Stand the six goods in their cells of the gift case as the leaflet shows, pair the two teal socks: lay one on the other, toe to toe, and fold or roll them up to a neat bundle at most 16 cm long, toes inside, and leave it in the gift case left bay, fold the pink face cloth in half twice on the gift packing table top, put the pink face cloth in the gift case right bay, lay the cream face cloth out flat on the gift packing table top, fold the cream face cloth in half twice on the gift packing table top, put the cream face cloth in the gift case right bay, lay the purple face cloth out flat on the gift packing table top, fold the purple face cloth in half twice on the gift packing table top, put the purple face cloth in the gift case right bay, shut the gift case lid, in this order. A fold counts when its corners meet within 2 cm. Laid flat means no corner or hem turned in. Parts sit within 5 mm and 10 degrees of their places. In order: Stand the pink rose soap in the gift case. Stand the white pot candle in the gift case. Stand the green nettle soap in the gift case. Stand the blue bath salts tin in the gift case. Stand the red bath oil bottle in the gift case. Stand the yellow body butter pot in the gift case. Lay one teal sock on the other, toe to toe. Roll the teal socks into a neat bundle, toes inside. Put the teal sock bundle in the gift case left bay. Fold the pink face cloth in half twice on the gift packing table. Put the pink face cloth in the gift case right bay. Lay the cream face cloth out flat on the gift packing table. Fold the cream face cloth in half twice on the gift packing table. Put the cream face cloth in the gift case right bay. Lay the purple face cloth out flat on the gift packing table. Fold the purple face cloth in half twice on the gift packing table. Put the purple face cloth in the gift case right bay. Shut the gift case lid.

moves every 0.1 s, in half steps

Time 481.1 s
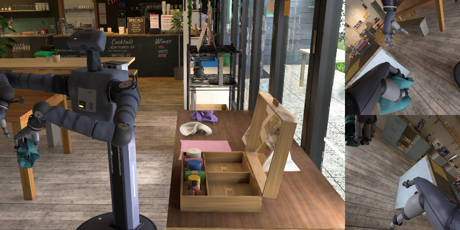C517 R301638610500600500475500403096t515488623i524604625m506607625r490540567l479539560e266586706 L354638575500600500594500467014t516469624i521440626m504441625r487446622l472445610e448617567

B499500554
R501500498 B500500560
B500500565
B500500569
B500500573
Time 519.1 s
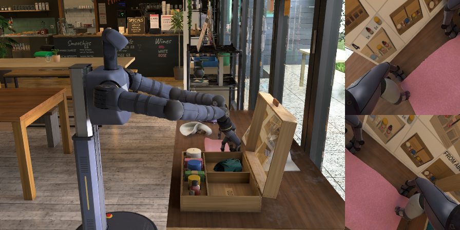C517 R567678658468595498595532505036t515521624i524573625m506572625r490540566l479539559e499603607 L570678711468595504406468512035t515478625i524428625m506428625r490460566l478461560e500625764

hold
hold
hold
hold
hold
R500498500t500505500i500496500m500496500 Lt500494500i500504500m500504500
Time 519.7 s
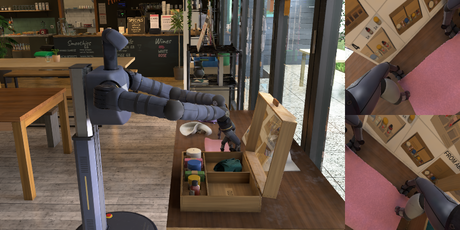C517 R567678658468595498594532505036t515521624i524573625m506572625r490540566l479539559e499603607 L569678711468595504406467512035t515478625i524428625m506428625r490460566l478461560e500625764

R500498500500500498500t500506500m500495500 L500498500498500498500t500493500i500505500m500505500
R500496500i500496500m500495500 Lm500505500
R500496500500500498500t500505500i500496500m500495500 L500498500500500498500t500494500i500505500m500505500
R502498500500500498500t500504500i500496500m500495500 L500498500500500498500t500495500i500505500m500505500
R502500500500500498500t500504500i500496500m500495500 Lt500495500i500505500m500505500
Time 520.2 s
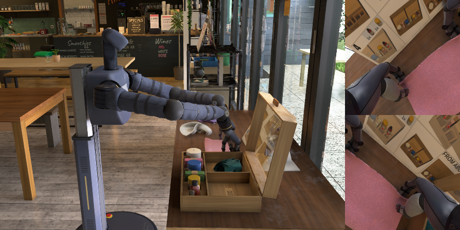C517 R567677658469595498595531505022t515529624i524567625m506565625r490540566l479539559e499603606 L569677711469595504406469512019t515469625i524435625m506435625r490460566l478461560e500625765

R500500500500500498500t500504500i500496500m500495500 L502500500498500498500t500495500i500505500m500505500
R500500500500500498500t500504500i500496500m500495500 L502500500499500496500t500495500i500505500m500505500
R500500500498500498500t500504500i500496500m500495500 Lt500495500i500505500m500505500
R502502500499500496500t500504500i500495500m500494500 L500500500500500498500t500494500i500505500m500505500
Rt500504500i500495500m500494500 L502502498500500498500t500494500i500505500m500505500
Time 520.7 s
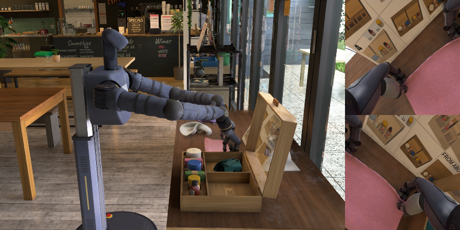C517 R568677658472596498596528505010t515534624i524561625m506557626r490540566l479539559e499603606 L570677711472596504405471512005t515462625i524442626m506442625r490460566l478461560e499626766

R502502500t500504500i500495500m500494500 Lt500494500i500506500m500505500
Rt500504500i500495500m500494500 Lt500493500i500506500m500505500
Rt500505500i500495500m500494500 Li500507499m500506499
Rt500505500i499495500m500494499 Li499508499m500507499
Rt500507500i499494500 Lt500496498m500508498
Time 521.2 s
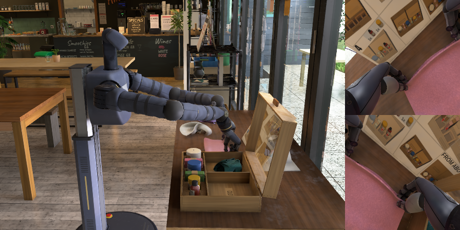C517 R568677658472596498596528505001t515537626i524554626m507551627r490540566l479539559e499603606 L570677711472596504405472512000t515460626i525447627m507446627r490460566l478461560e500626765

Rt500505499i499494499m499496498 Lt501485496m499506497r500500499l500500499
Rm499495498 Lt502476492i497509496m499509494r500500497l501500498
Rt500514496i498494498m499491496r500500499l500500499 Lt503469489i496511495m498511493l501499497
Rt501522492i497491496m498488493r500500497l501500497 Lr500500497
Rt502527489i497489495m498486492 Lr500500497l501499497
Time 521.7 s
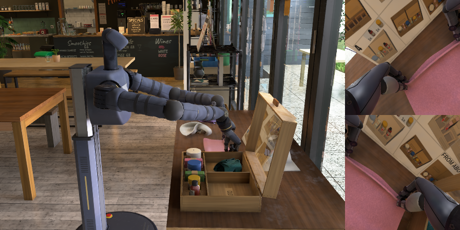C517 R568677658472596498596528505000t515537626i524551626m507551627r490540566l478539559e499603606 L570677711472596504405472512000t514458626i524448626m505448626r490460563l479461557e500626765

Rr500500497 Lr500500497
Rt502524490r500500497l501500498 Lr500500497l500500498
Rl501500498 Lr500500497l500500498
R498496500500500498500r500500497l500500498 L500496502500500498500l500500498
R496488499r500500497l500500498 L498490502r500499497l500499498
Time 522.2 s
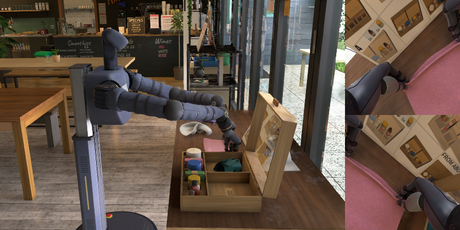C517 R568677658472596498596528505000t516540625i525551626m505550626r490540561l479539555e499603606 L570677711472596504405472512000t514458626i524447626m504448626r490460559l479460554e499626766

R494478499l500500498 L494480501l500499498
R492472500500500498500r500501497l500501498 L490470500498500498500
R485466501l500501498 L485464503r499499499l500499499
R477460501500500498500e491470476 L479462504500500498500l500499499
R473460500500500498500r500501499l500501499 L473460502500500498500r499498499
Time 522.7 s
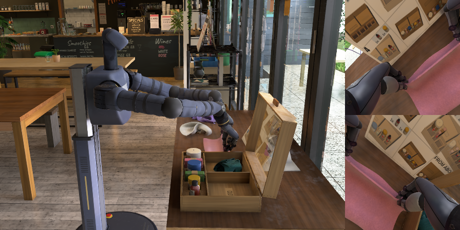C517 R565669658474597499597526505000t516540625i525551626m505550626r490541557l478540552e497598601 L567669711474597503404474512000t514458626i524447626m504448626r490459557l478459551e499624770

R471462500500500498500 L469460501
R471466500r500502499l500501499 L473466502500500500500
R477472501 L479472502
R484480501500500500500 L485480503500500500500
R490488500 L489488502
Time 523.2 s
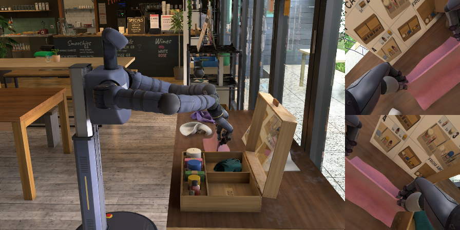C517 R559661658476597499597524505000t516540625i525551626m505550626r490542556l478542551e495593596 L561661712476597503404475512000t514458626i524447626m504448626r490457556l478458551e498622775

R496492499 L494494501
R498498500 L498498500500500500500
hold
hold
R504502499 L502504500
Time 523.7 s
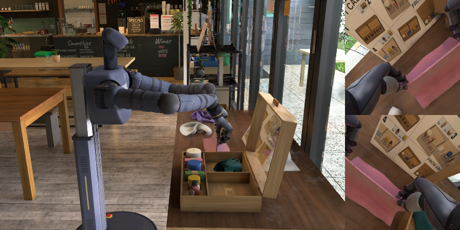C517 R558660658476597499597524505000t516540625i525551626m505550626r490543556l478542551e495593596 L560660712476597503404476512000t514458626i524447626m504448626r490457556l478458551e498622775

R508506500 L506508501
R512512501 L510512500
R518518500500500502500 L514518501500500502500
R523522499 L518522500
R524524501500500502500 L520526500500500502500
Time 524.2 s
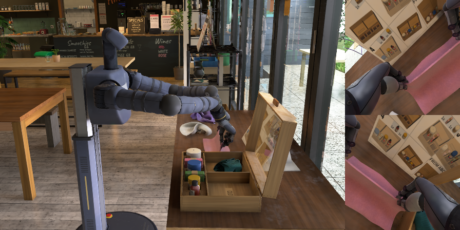C517 R562665658474597499597526505000t516540625i525551626m505550626r490543556l478542551e496595599 L564665712475597503404474512000t514458626i524447626m504448626r490457556l478458551e498623773

R522528501 L518530502
R518530500500500502500 L514532501502500502500
R513534499500500502500e505514515 L510532500502500502500
R511534498500500502500e505512515 L506532499500500502500
R506530499499500504500 L504528499500500502500
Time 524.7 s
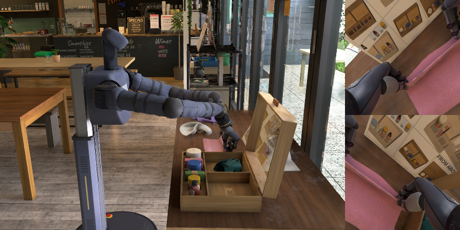C517 R566673658472596499596528505000t516540625i525551626m505550626r490543556l478542551e498600604 L567673712472596503405472512000t514458626i524447626m504448626r490457556l478458551e498626769

R506524501 L504522501
R504516501 L504516501
R502510498 L502510500500500502500
hold
hold
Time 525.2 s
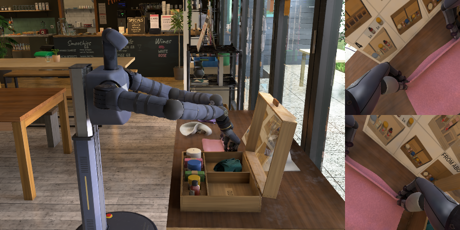C517 R567677658471596498596529505000t516540625i525551626m505550626r490543556l478542551e499602606 L567677712471596503405470512000t514458626i524447626m504448626r490457556l478458551e498627768

hold
R496494499 L498494502
R494488499500500502500 L494488501
R492480500 L492480500502500500500
R487474501500500502500 L487474501502500502500e504484509
R484468501500500502500 L484468501
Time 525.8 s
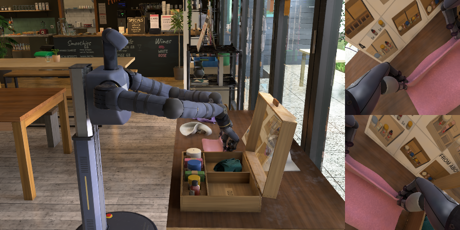C517 R565673658470595498595530505000t516540625i525551626m505550626r490543556l478542551e499600604 L566673712470595504405470512000t514458626i524447626m504448626r490457556l478458551e499625769

R480466500499500504500 L479466502499500504500
R475466501501500504500 L475466501501500504500
R475466501501500504500 L475468501501500504500
R480472500499500504500 L477472501501500504500
R484476501499500504500 L482476500
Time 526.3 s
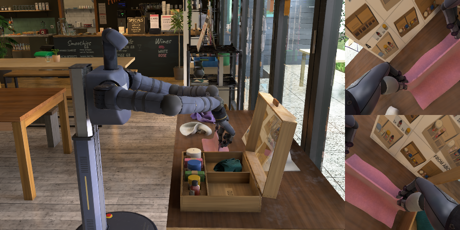C517 R559664659467594498594533505000t516540625i525551626m505550626r490543556l478542551e497596600 L559664712467594504406467511000t514458626i524447626m504448626r490457556l478458551e499622772

R487484501 L487484501
R492490500 L492490500500500502500
hold
hold
hold
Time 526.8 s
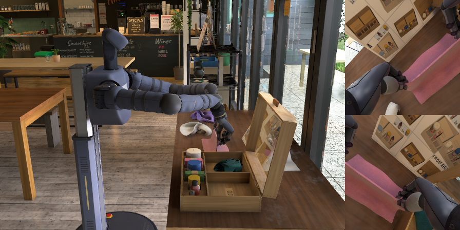C517 R558662659466594498594534505000t516540625i525551626m505550626r490543556l478542551e497594599 L557662712466594504407466511000t514458626i524447626m504448626r490457556l478458551e498622773

hold
R502504500500500502500 L502504500500502502500
R506508499 L506508501
R510516500499500504500e505502513 L510516500502500502500
R515522499499500504500 L514522501501500504500
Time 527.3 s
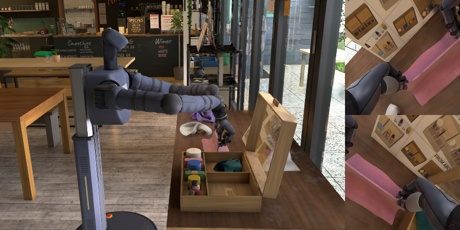C517 R559664659464593498593536505000t516540625i525551626m505550626r490543556l478542551e497595601 L559664712465593505407464512000t514458626i524447626m504448626r490457556l478458551e499622772

R519526498501500504500 L518526500501500506500
R520530500501500506500 L519530498501500506500
R521532498498500508500 L519532498501500506500
R516532499498500508500 L516532499501500506500
R515528499 L514528501501500506500
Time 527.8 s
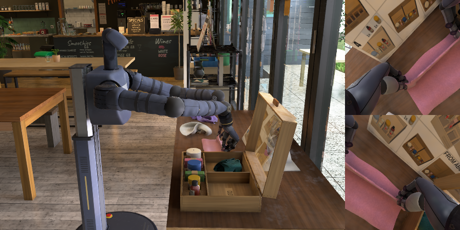C517 R564672659458591498591542505000t516540625i525551626m505550626r490543556l478542551e500600608 L564672712458591505410458512000t514458626i524447626m504448626r490457556l478458551e500623766

R513522499499500504500 L510522500501500504500
R508514500 L506516499
R504510501500500502500 L504510501
L502504500500500500500
hold
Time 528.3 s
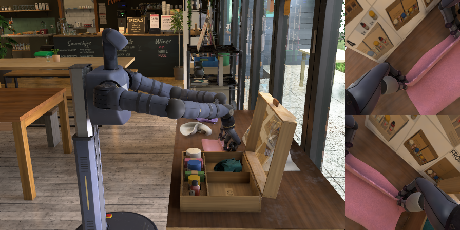C517 R566675659456590497590544505000t516540625i525551626m505550626r490543556l478542551e501603613 L565676712457590505411456511000t514458626i524447626m504448626r490457556l478458551e501624762

R500500498
hold
hold
hold
R502500500501500496500t501520492i496492496m500490494l500500501 L502502500500500498500t503477492i497511496m501509495r500500501l500500501
R504502501502500492500t500507496i498501499m501501497r500499502l501499503 L504502501499500494500t502493496i499501498m502500497r500501502
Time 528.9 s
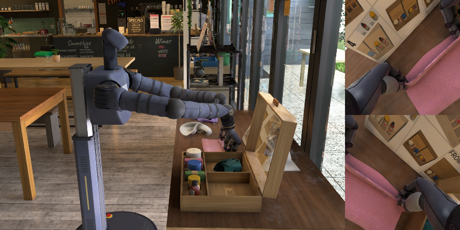C517 R566676659458591498591542505000t516541625i524552626m506550626r490543556l478542551e501603612 L566676712458591505410458511000t514458626i524447626m504448626r490457556l478458551e501624762

R506504499500500490500t499491499i500513501m501514499r500498505l501498507 L506504499498500489500t501511499i500491499m502488499r500502505l500501504
R508504500501500486500t499485500i500512500m500517500r500498509l500498505 L508504500499500487500t501518499i500486500m502485499r500502508l501502505
R510502500501500486500t498483500i499514499m500517500l500499503 L511502498499500485500t500519499i500486499m501486500
R512502501501500486500t499490500i499507499m500508500l500500502 L513502499499500485500t500511499i500492499m501493500r500500505
R514502501501500488500t500497500i500503500m500502500r500500502 L513502499499500487500t500503499i500498499l500500502
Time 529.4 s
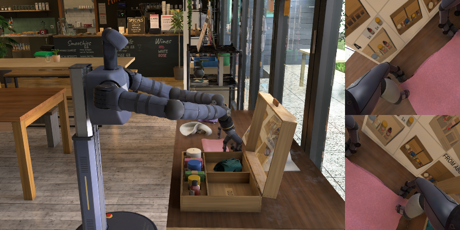C517 R569677659469595498595531505028t515525624i523568625m506569625r490540565l478539557e500603609 L569677712469595504406469512028t515475624i524432625m507432625r490460565l478460557e500626765

R515502499500500490500m500499500 L515504499498500489500t500499500m500501500
R514502501500500490500l500500502 L515502499498500491500l500500502
R514502501500500492500t500501500e500496502 L515502499498500491500
R513500499501500494500e502494502 L513500499500500492500
R512498501501500494500 L510500500499500494500
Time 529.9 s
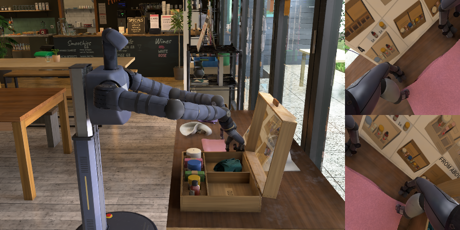C517 R574677659477597499597523505026t515526624i524567626m506568625r490540566l478539560e500603609 L573677711477597503404477512026t515474624i524432625m506433625r490459566l478460559e499626766

Rl501500500 L506498499l501501501
hold
hold
hold
R498494500500500498500 L500492502500502498500t500504500i500496500m500496500
R498490500 L500482502499506496500e499490516
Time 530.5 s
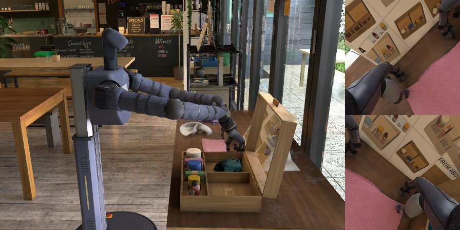C517 R574677659478597499597522505026t515526624i524567626m506568625r490540566l479539560e500603609 L574677711478597503403478512026t515474624i524432625m506433625r490459566l479461560e499626766

R498482500501500496500 L497470503498512491500
R496476501499500494500 L495462503498516489500
R494468499500500492500 L495462505498520491500
R494466501500500490500 L493466505498524491500
R494466499502500490500 L490474506497526493500
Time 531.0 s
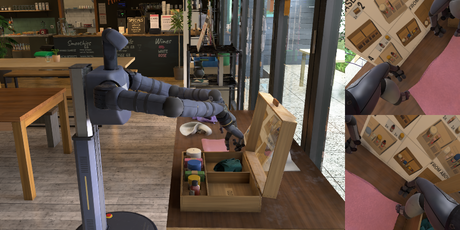C517 R573670659484599499599516505026t515526624i524567626m506568625r490540566l479539560e499599604 L573668712487599504405487529034t515478624i524429625m506429625r490459566l479461560e498624773

R492466500502498492500 L489480506497528495500
R490464500501496494500 L489484506497528497500
R490466500499496494500 L489484506497528497500
R490466498499496494500 L489484504497528497500
R490466498501496494500e492476482 L489484506498528498500e498498510
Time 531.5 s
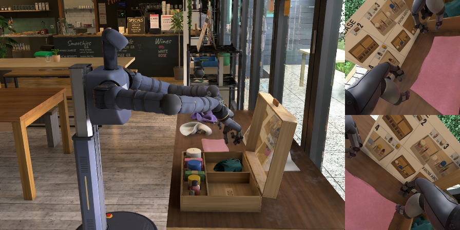C517 R571661658491600499599509508026t515526624i524567626m506568625r490540566l479539560e496594599 L570663714492600504416491553034t515478624i524429625m506429625r490459566l479461560e496623779

R488466499501496494500 L487482505499528496500e494492517
R488464499501496494500 L487484505497528495500e494490519
R488466499501496494500 L489484506497526497500
R491466496499496494500 L489484504497526497500
R489468494499494494500 L489486504497528497500
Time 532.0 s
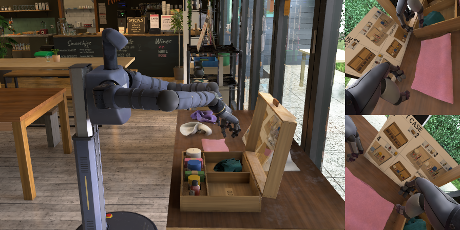C517 R568651658497600500599503512026t515526624i524567626m506568625r490540566l479539560e494589594 L567658715497600503432495573034t515478624i524429625m506429625r490459566l479461560e494621783

R486470491501494494500 L487490503498528498500
R483474486500494498500 L485496501498528500500
R482478480500492500500 L484500497498528500500
R480480477500492500500 L484504497498528500500
R481480475500492500500 L484504497498528500500
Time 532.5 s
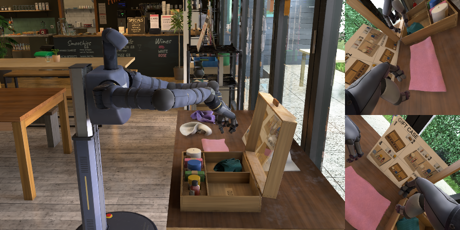C517 R564645654500600500598500518026t515526624i524567626m506568625r490540566l479539560e489586586 L564657715499600502451497587034t515478624i524429625m506429625r490459566l479461560e493622784

R481482475500494500500 L482504496498528500500
R480482477500494500500 L482504496500528500500
R480482477500492500500 L484504497500528500500
R482482478500492500500 L484502499498528500500
R482482478500492502500 L484502499498528500500
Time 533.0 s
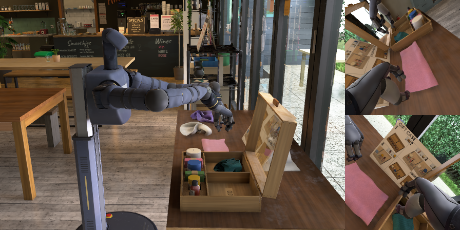C517 R559640647501600500597499525026t515526624i524567626m506568625r490540566l479539560e483585579 L559659714500600501479499598034t515478624i524429625m506429625r490459566l479461560e493623783

R480480477500492502500 L484504499498526500500
R482484480500494500500 L486502497500522502500
R487488483500496500500 L488502497500518502500
R492492490 L492502498500514500500
R495494493500498500500 L496502499500508500500
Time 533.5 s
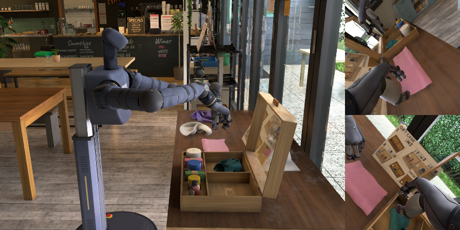C517 R555636643500600500595500530026t515526624i524567626m506568625r490540566l479539560e478584574 L555659713500600500498500600034t515478624i524429625m506429625r490459566l479461560e494623781

L498500500500504500500
R498498500
hold
hold
L500506500498500500500
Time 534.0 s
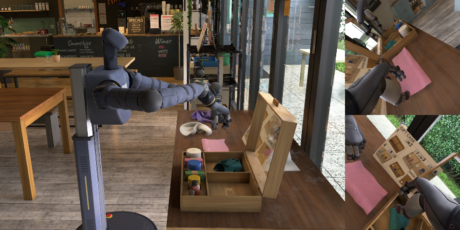C517 R554635642500600500595500530026t515526624i524567626m506568625r490540566l479539560e478584574 L555659713500600500500500600034t515478624i524429625m506429625r490459566l479461560e494623781

L500514500496500501500
L500524502494500501500
L500532500490500500500
L500540500488500499500
L502544500488500499500
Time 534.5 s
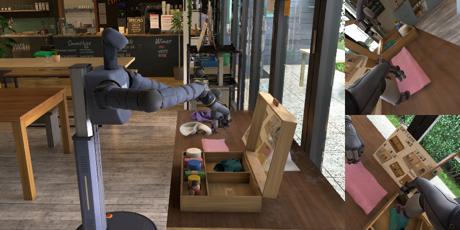C517 R554635642500600500595500530026t515526624i524567626m506568625r490540566l479539560e478584574 L555668713500600492500508600034t515478624i524429625m506429625r490459566l479461560e492628781

L502546498490500500500e490520500
Re500490502 L500546498492502500500
L500540500494502499500
L500532500496500499500
L500520500
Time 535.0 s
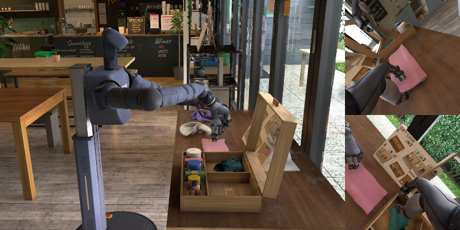C517 R554635642500600500595500530026t515526624i524567626m506568625r490540566l479539560e478583574 L556678713500599486501514599034t515478624i524429625m506429625r490459566l479461560e490633780

L498512500
L498506500
hold
hold
L500502498498500500500t500495500i500503500m500504500
L501502496496500501500
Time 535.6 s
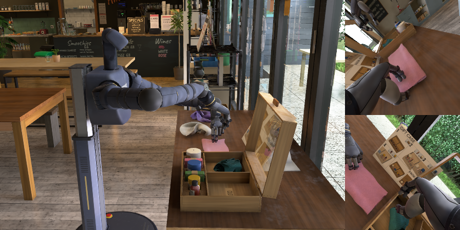C517 R554635642500600500595500530026t515526624i524567626m506568625r490540566l479539560e478583574 L556679712500599485501515599031t515476624i524430625m506430625r490459566l479461560e490634780

L499502494494500501500t500495500i500503500m500504500
Lt500496500i500503500m500504500
L499502496496500499500t500496500i500503500m500504500
L499500494496500501500t500496500i500503500m500504500
L499500494496500501500t500496500i500503500m500505500
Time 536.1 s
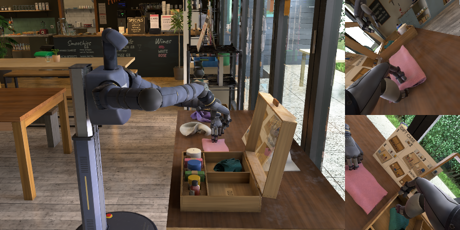C517 R554636642500600500595500530026t515526624i524567626m506568625r490540566l479539560e478583574 L555679711500598481501519598020t515470624i524435625m506436625r490459566l479461560e489635779

L501500494t500496500i500503500m500504500
R500500500 L501500494498500500500t500496500i500503500m500504500
L499498494t500496500i500503500m500505500
L499498494t500495500i500503500m500505500
Lt500495500i500503501m500505500
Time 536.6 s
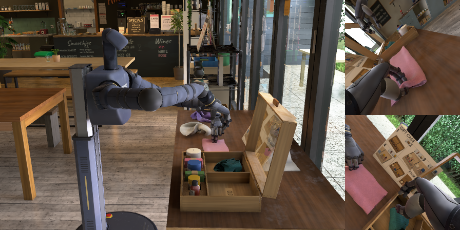C517 R554636642500600500595500530026t515526624i524567626m506568625r490540566l479539560e478583574 L555679709500598479501521598012t515467625i524438625m506442625r490459566l479461560e489635778

L501500496t500494500i500504501m500505500
L500500498t500494499i500504500m500505500
Lt500493499i500507499m500506499
Lt500492499i500507499m500506499
Lt500494499m500507499
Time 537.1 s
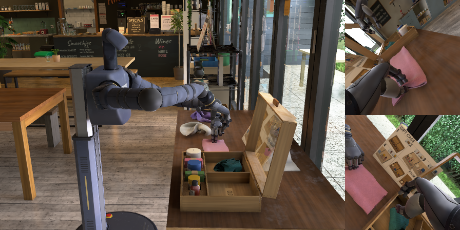C517 R554636642500600500595500530026t515526624i524567626m506568625r490540566l479539560e478583574 L556679709500598479501521598003t515464626i524444626m507446627r490459566l479461560e490635778

Lt500497499i500506500m499502499
L500500500502500500500i499507499
L498496498i499508498
L500490492504500499500t500489497i498505498m500505498
L501480486506500499500t501481494i498507497m500509496r500500498l500499498
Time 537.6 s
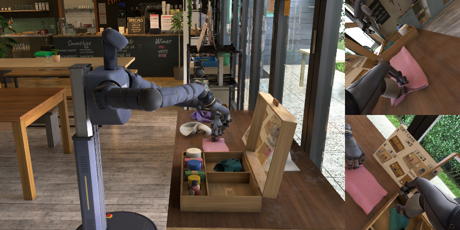C517 R554636642500600500595500530026t515526624i524567626m506568625r490540566l479539560e478583574 L556678708500598481501519598003t515465626i525448626m506447626r490459566l479461560e490635778

L500470480506498499500t502474491i497510496m499512494r500500497l501500497
L502464474508498500500t502474490i497512495m498512494
L501462467510498500500r500500497l501500497
L502460464510500500500i496511495r500500497
L502464464510500500500l500500498
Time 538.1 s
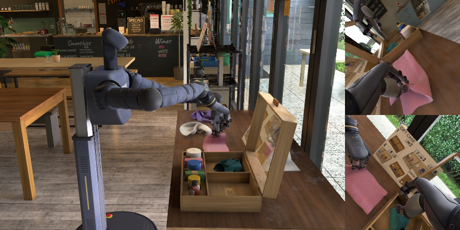C517 R554636642500600500595500530026t515526624i524567626m506568625r490540566l479539560e478583574 L556668700500600490500510600000t514463625i525448626m504448626r490460561l479461555e495630774

L501466459510498500500r500500497l500500498
L501470457508498500500l500500498
L500476455508498500500r500499497l500499498
L500480453510498500500l500499498e522474464
L502484451510498500500r500499498
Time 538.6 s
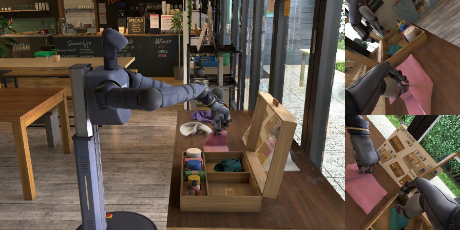C517 R554636642500600500595500530026t515526624i524567626m506568625r490540566l479539560e478583574 L556661690500600498498502600000t513463625i525448626m504448626r490459558l479460553e500624766

L503490449510498500500r500499498l500499499
L501496449510500500500l500499499
L501496447510498500500r500499499
L501506449510498500500r500498499
L500514453509498498500
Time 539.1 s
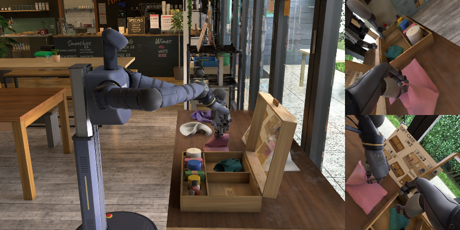C517 R554636642500600500595500530026t515526624i524567626m506568625r490540566l479539560e478583574 L557661675499600509497491600000t513463625i525448626m504448626r490457556l478459551e504619752

L500518461508498500500
L501514467506498499500
L501510478504498499500
L501508488
hold
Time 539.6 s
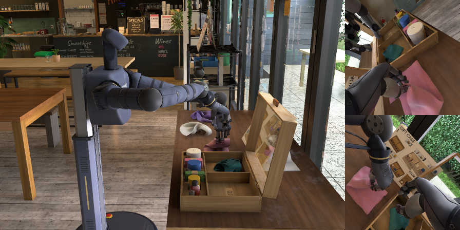C517 R554636642500600500595500530026t515526624i524567626m506568625r490540566l479539560e478583574 L557664668499599514495486599000t513463625i525448626m504448626r490457556l478459551e505618743

L498500498
hold
L500500500502500500500
hold
hold
hold
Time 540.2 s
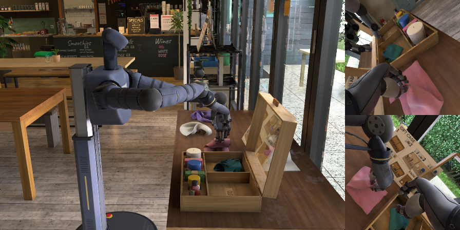C517 R554636642500600500595500530026t515526624i524567626m506568625r490540566l479539560e478583574 L557664668499599514495486599000t513463625i525448625m504448626r490457556l478459551e505618742

L498496508498500500500
L499492516496502499500
L498486526494502501500
L499484535492502500500
L499486545490502500500
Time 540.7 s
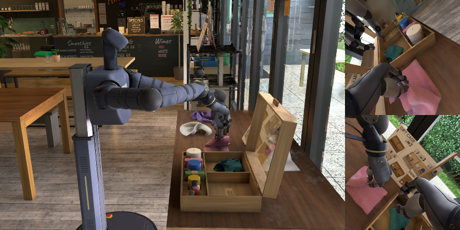C517 R554636642500600500595500530026t515526624i524567626m506568625r490540566l479539560e478583574 L557662672500599511496489599000t513463625i525448626m504448626r490457556l478459551e504619749

L499490551490502500500e492506558
L498496555490502500500
L498502557490502500500
L498508557489502502500
L498512555489502502500
